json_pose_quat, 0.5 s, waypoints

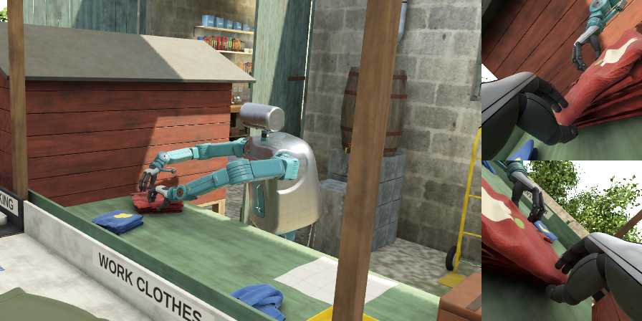R 661 -190 56, 30 40 -87, 52 70 50, 32, tips 15 24 124, 21 70 125, 4 71 125. L 646 31 53, 32 -48 -82, -45 68 -57, 35, tips 15 -23 124, 21 -72 125, 4 -74 125. Base. Camera 985 2136 718, -32 -93 -20, -95 31 6
{"right": {"position": [0.661, -0.190, 0.056], "rotation": [0.081, 0.305, 0.917, 0.244], "gripper": 0.032, "thumb": [0.015, 0.024, 0.124], "index": [0.021, 0.070, 0.125], "middle": [0.004, 0.071, 0.125]}, "left": {"position": [0.646, 0.031, 0.053], "rotation": [0.088, -0.276, 0.913, -0.287], "gripper": 0.035, "thumb": [0.015, -0.023, 0.124], "index": [0.021, -0.072, 0.125], "middle": [0.004, -0.074, 0.125]}, "base": [0.000, 0.000, 0.000]}

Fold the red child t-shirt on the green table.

{"right": {"position": [0.661, -0.189, 0.056], "gripper": 0.022, "thumb": [0.016, 0.032, 0.123], "index": [0.021, 0.065, 0.124], "middle": [0.004, 0.069, 0.125]}, "left": {"position": [0.647, 0.030, 0.053], "gripper": 0.022, "thumb": [0.015, -0.033, 0.123], "index": [0.021, -0.063, 0.124], "middle": [0.004, -0.068, 0.124]}}
